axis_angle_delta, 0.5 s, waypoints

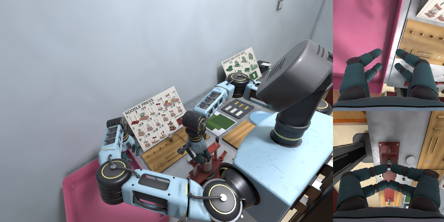R 299 103 218, -1 1 -100, 100 -1 -1, 5, tips 18 -9 109, 19 11 110, -19 6 108, -19 -7 108. L 564 330 175, 0 0 -100, 18 -98 0, 28, tips 18 22 131, 19 -22 131, -19 -23 131, -19 23 131. Base. Camera -33 374 832, 71 -36 -61, -56 -81 -17

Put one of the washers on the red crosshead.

right position: 0.0 0.0 -0.6; gripper: 0.0; thumb: 0.0 0.3 -0.2; index: 0.0 -0.5 -0.3; middle: 0.0 -0.1 -0.1; ring: 0.0 0.2 -0.1
left position: 0.0 0.0 0.0; rotation: 0.99 0.10 -0.08 0.1; gripper: 2.9; thumb: 0.0 0.0 0.0; index: 0.0 0.0 0.0; middle: 0.0 0.0 0.0; ring: 0.0 0.0 0.0
base: 0.0 0.0 0.0
